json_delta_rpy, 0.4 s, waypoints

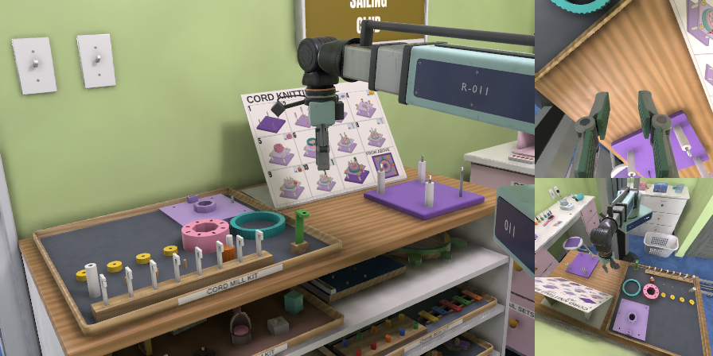R 385 -467 137, -1 0 -100, 0 -100 0, 32. Base. Camera 471 619 421, 3 -96 -28, -100 -2 -5

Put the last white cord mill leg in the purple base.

{"arm": {"position": {"x": 131.1, "y": 102.9, "z": -7.7}, "rotation": {"roll": 0.2, "pitch": -0.4, "yaw": 0.0}}}
